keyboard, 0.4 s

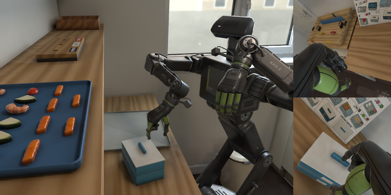R 46 571 911, -1 100 -1, -92 -1 -39, 40, tips 15 9 125, 15 84 125, 6 44 74, -10 40 66, -22 39 59. L 262 367 753, 1 100 0, 62 -1 78, 18, tips 15 -30 125, 21 -63 125, 5 -63 125, -12 -63 122, -27 -66 109. Base. Camera 740, 0 40 92, 100 0 0

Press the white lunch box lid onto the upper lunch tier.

R> d21 r6 w4
